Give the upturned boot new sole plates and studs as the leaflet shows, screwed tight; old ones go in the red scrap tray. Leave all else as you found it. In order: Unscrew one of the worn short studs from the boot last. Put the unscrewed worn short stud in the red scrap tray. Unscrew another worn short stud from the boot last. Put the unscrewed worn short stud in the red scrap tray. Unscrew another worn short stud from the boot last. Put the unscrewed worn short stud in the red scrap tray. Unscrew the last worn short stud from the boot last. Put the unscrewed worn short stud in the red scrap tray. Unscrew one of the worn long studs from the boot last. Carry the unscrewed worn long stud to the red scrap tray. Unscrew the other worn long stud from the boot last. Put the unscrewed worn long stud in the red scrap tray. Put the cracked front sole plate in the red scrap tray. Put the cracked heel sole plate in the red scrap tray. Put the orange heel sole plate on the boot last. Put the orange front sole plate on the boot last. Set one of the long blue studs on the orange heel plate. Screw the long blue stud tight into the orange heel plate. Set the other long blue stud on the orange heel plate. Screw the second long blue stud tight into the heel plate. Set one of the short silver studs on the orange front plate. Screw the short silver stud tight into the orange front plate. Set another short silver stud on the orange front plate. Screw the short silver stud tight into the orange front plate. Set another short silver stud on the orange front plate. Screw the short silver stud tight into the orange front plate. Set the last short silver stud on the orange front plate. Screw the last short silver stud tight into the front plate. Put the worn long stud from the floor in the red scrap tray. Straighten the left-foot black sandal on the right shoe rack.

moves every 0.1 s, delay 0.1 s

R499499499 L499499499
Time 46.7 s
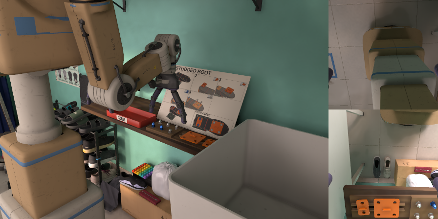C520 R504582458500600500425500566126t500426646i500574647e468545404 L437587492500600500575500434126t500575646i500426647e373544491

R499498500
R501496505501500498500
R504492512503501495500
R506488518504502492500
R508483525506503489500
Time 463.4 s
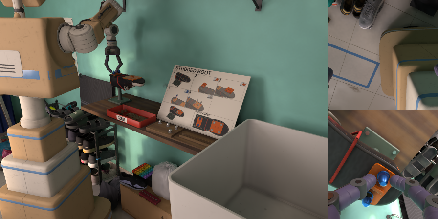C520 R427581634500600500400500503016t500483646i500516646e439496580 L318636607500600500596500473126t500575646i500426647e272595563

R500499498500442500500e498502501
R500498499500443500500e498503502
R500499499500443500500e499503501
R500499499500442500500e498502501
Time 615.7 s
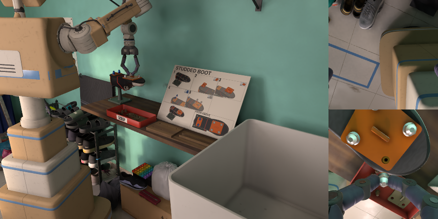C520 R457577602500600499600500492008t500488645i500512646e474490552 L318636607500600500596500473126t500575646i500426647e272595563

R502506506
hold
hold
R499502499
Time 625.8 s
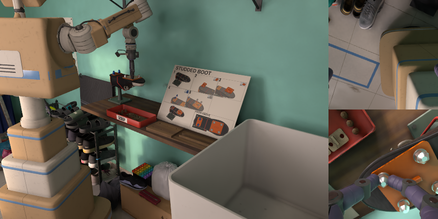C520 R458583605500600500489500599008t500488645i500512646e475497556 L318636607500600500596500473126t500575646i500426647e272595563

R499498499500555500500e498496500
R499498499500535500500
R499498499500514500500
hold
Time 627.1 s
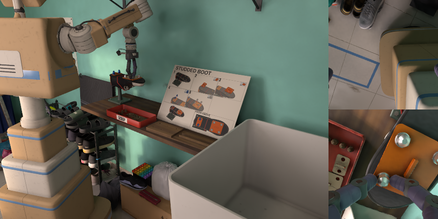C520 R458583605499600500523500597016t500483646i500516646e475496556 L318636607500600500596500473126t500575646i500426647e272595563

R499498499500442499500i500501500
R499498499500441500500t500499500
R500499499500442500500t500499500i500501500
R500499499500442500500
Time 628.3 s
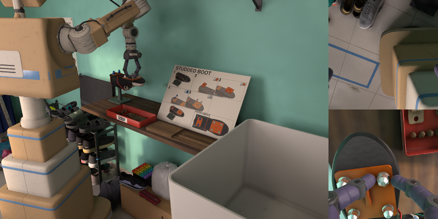C520 R458583605500600500429499429019t500482646i500518646e473493556 L318636607500600500596500473126t500575646i500426647e272595563

R499499499500442499500
R499499499500442500500
R499498499500441500500e501503501
R499498499500441500500
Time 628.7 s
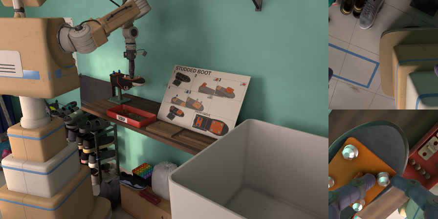C520 R458583605500600500507500400019t500482646i500518646e473492556 L318636607500600500596500473126t500575646i500426647e272595563

R500499499500442500500
R499498499501441500500e499500501
R499499499501441500500
R499499499500445500500e501503501
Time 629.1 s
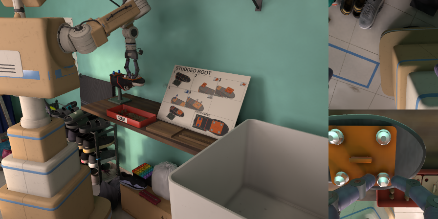C520 R458583605500600500573500432019t500482646i500518646e473493556 L318636607500600500596500473126t500575646i500426647e272595563

R500498499500465500500
hold
R499499499500498500500
hold
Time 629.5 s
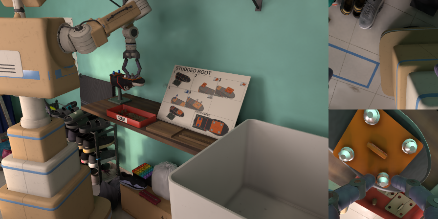C520 R458583605500600500599500489019t500482646i500518646e474493556 L318636607500600500596500473126t500575646i500426647e272595563

Rt500505500i500496500
hold
Ri500496500
Rt500502500i500496500
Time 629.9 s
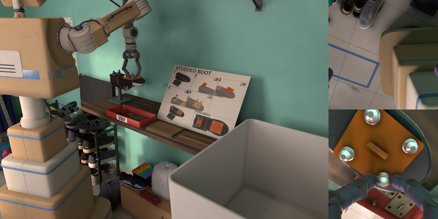C520 R458583605500600500599500489014t500485646i500515646e473493556 L318636607500600500596500473126t500575646i500426647e272595563

Rt500499500i500498500
Rt500507497i500490496
Rt500514494i500480491
Rt500520491i500473486
R499498499500504500500
R499498499500524500500t500519491i500474486
R499498499500546500500
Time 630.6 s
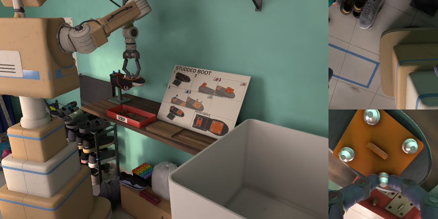C520 R458583605500600500599500487008t500488645i500512646e473493556 L318636607500600500596500473126t500575646i500426647e272595563

R499498499500557500500
R499498499500558500500
R499498499500559500500e501505502
R499498498500560500500e498499502
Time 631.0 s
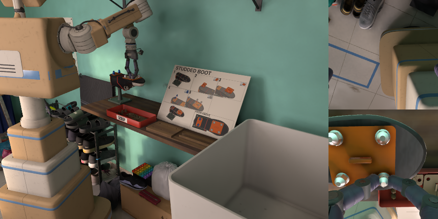C520 R458583605500600500571500430008t500488645i500512646e475497556 L318636607500600500596500473126t500575646i500426647e272595563

R499498498500559499500
R499498499500558500500e498499502
R499498499500560500500
R499498498500560500500e499502502
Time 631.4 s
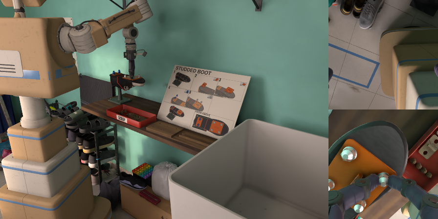C520 R458583605500600500492500400008t500488645i500512646e475497556 L318636607500600500596500473126t500575646i500426647e272595563

R499498499500559500500e498499502
R499498499500559500500e498499502
R499498499500559500500
R499498499500558500500e498499502
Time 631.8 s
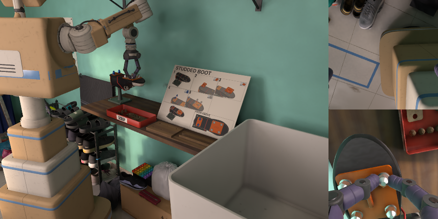C520 R458583605500600500412500452008t500488645i500512646e475497556 L318636607500600500596500473126t500575646i500426647e272595563

R499498499500560500500
R499498499500559500500e499500501
R499498499500559500500e498498501
R499498499500560500500
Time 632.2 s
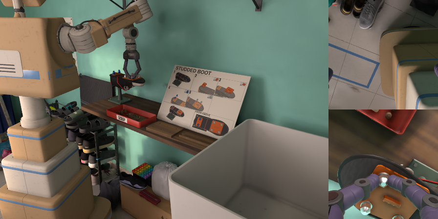C520 R458583605500600500407500536008t500488645i500512646e475497556 L318636607500600500596500473126t500575646i500426647e272595563

R499498499500559500500e499500501
R499498499500559500500e498498501
R499498499500559500500
R499498499500560500500e500500500
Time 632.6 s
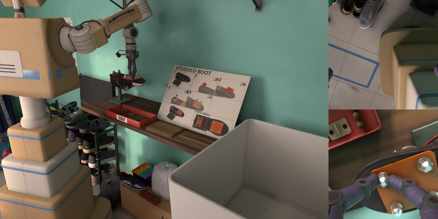C520 R458583605500600500467500594008t500488645i500512646e475497556 L318636607500600500596500473126t500575646i500426647e272595563

R499498499500560500500
R499498499500556500500e500502501
R499498499500536500500
hold
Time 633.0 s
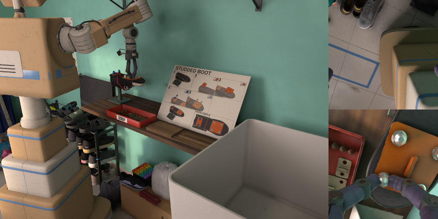C520 R458583605500600500541500591008t500488645i500512646e475498556 L318636607500600500596500473126t500575646i500426647e272595563

hold
R499498499501500500500
hold
hold
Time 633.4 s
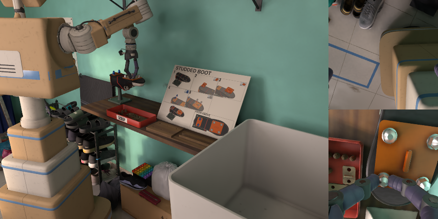C520 R458583605500600500559500581008t500488645i500512646e476498556 L318636607500600500596500473126t500575646i500426647e272595563

Rt500514494i500479490
R499498499500499500500t500505498i500493497
R499498499500496500500t500499500i500501500
R499498499500490500500t500497500i500503500
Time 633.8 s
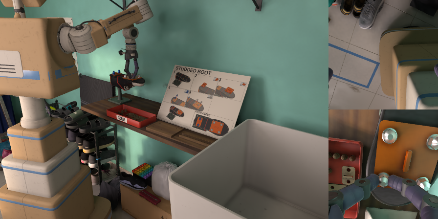C520 R458583605500600500558500581009t500487646i500513646e476498556 L318636607500600500596500473126t500575646i500426647e272595563

R499498499500471499500t500496500i500503500
R499498499500452499500
R499498499500444500500e495491501
R499498499500442500500t500499500i500501500
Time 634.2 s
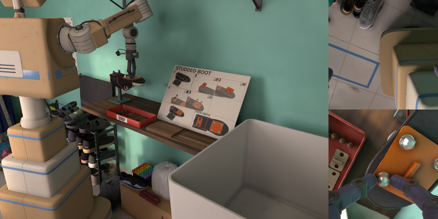C520 R458583605500600500512500599016t500483646i500516646e475497556 L318636607500600500596500473126t500575646i500426647e272595563

R499498499500442500500t500499500i500501500
R499499499500442500500i500501500
R499498499500440500500t500499500i500501500
R499498498500441500500
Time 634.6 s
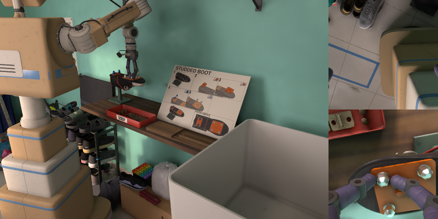C520 R458583605500600500433500574018t500482646i500517646e474494556 L318636607500600500596500473126t500575646i500426647e272595563

R499498499500442500500e498500502
R500499499500441500500
R500499499500441500500
R499499499500442499500e500503502
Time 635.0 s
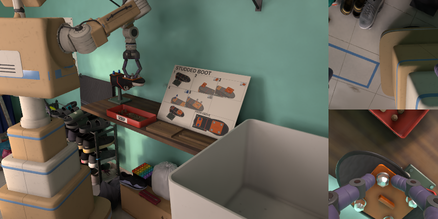C520 R458583605499600500400499507019t500482646i500518646e473493556 L318636607500600500596500473126t500575646i500426647e272595563

R498498499501442499500
R499498499500443500500e500502502
R499498499500441500500
R499499499500441500500
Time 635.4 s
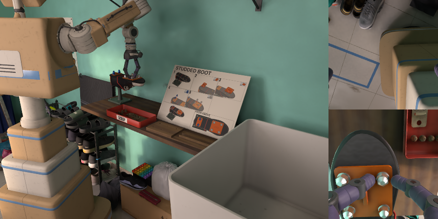C520 R458582605500600500429500430019t500482646i500518646e473493556 L318636607500600500596500473126t500575646i500426647e272595563

R499499499500441500500e500502501
R500499499500441500500
R500499499500442500500
R499498499501442500500e500501501
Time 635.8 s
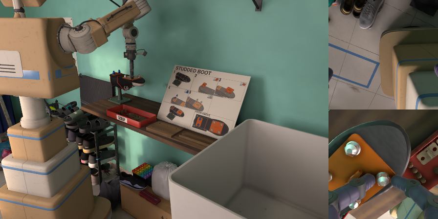C520 R458583605500600500518500402019t500482646i500518646e473493556 L318636607500600500596500473126t500575646i500426647e272595563

R499498499501442500500
R499499499500442500500e501504502
R499499499500441500500
R499499499500446500500
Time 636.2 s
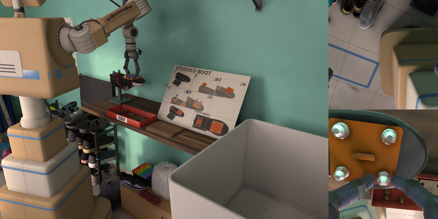C520 R458583605500600500581500441019t500482646i500518646e473493556 L318636607500600500596500473126t500575646i500426647e272595563

R499498499500465500500
R500499499500486500500
hold
hold
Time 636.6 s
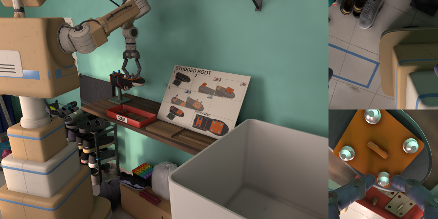C520 R458583605500600500599500489019t500482646i500518646e473492556 L318636607500600500596500473126t500575646i500426647e272595563

R499498499t500505500i500495500
hold
Rt500505500
Rt500505500i500495500
Rt500504499i500494498
Rt500510495i500484493
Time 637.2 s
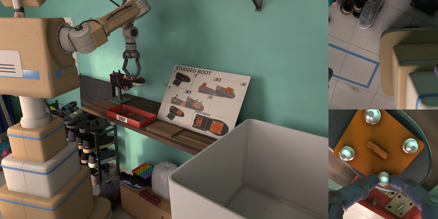C520 R458583605500600500599500489011t500486647i500514647e473492556 L318636607500600500596500473126t500575646i500426647e272595563

R499499499t500517491i500474486
Rt500518490i500473485
R499498499500504500500t500519491i500473486
R499498499500524500500t500518491
R499498499500546500500
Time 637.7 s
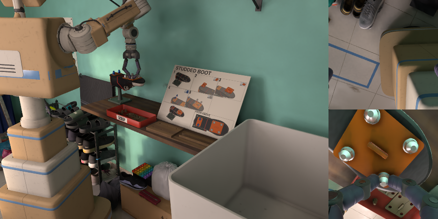C520 R458583605500600500599500487008t500488645i500512646e473493556 L318636607500600500596500473126t500575646i500426647e272595563

R499498499500557499500
R499498499500559499500
R499498499500560500500
R499498499500559500500e501503501
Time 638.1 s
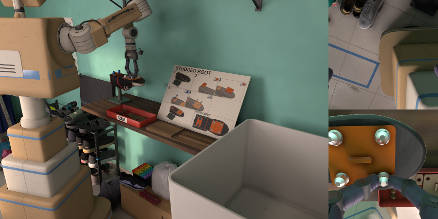C520 R458583605500600500563500422008t500488645i500512646e475496556 L318636607500600500596500473126t500575646i500426647e272595563

R499498499500559500500e498498501
R499498499500559500500
R499498499500560500500e499500501
R499498498500559500500
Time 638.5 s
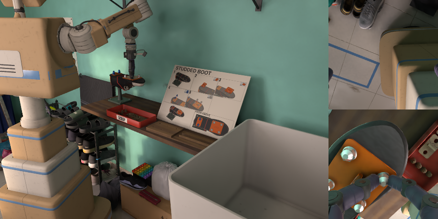C520 R458583605500600500481500402008t500488645i500512646e475497556 L318636607500600500596500473126t500575646i500426647e272595563

R499498498500560499500e499502502
R499498499500560500500e498499502
R499498499500558500500
R499498499500560500500e498499502
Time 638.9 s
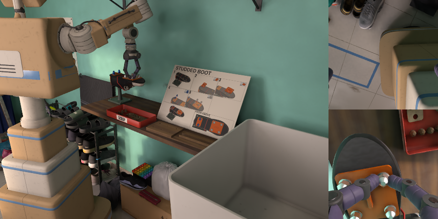C520 R458583605500600500419500442008t500488645i500512646e475497556 L318636607500600500596500473126t500575646i500426647e272595563

R499498499500559500500e497498502
R499498499500559500500
R499498498500559500500e499499501
R499498499500559500500
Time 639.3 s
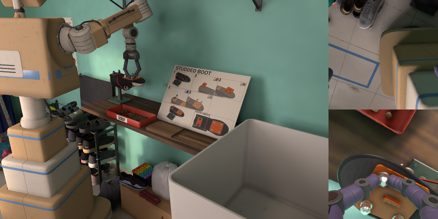C520 R458583605500600500407500536008t500488645i500512646e475497556 L318636607500600500596500473126t500575646i500426647e272595563

R499498499500560500500e499501502
R499498499500559500500e499500501
R499498499500560500500e499499501
R499498499500559500500
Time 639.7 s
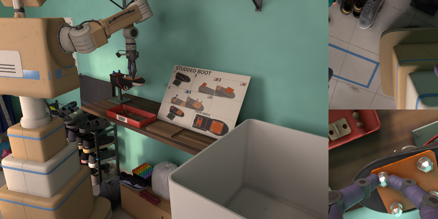C520 R458583605500600500468500595008t500488645i500512646e475497556 L318636607500600500596500473126t500575646i500426647e272595563

R499498499500560500500e500501501
R499498499500555500500
R498498499500535500500e499499500
R499498499501514500500
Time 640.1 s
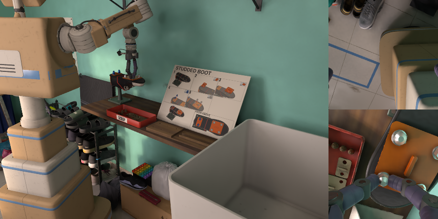C520 R458583605500600500549500587008t500488645i500512646e475498557 L318636607500600500596500473126t500575646i500426647e272595563

hold
hold
Rt500514494i500479490
R499498499500498500500t500505498i500492497
